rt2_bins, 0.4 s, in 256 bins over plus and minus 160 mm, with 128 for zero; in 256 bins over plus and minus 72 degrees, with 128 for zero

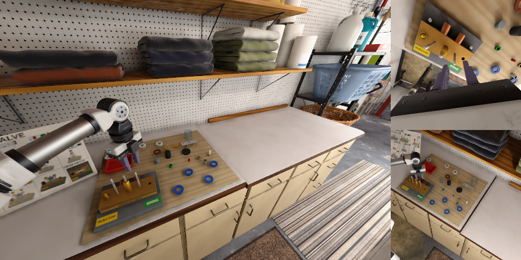R 684 47 187, 0 0 -100, 71 -70 0, 34. Base. Camera 253 -35 557, 79 -33 -51, -39 -92 0

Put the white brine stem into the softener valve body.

0 150 44 113 128 128 131 176 128 128 128
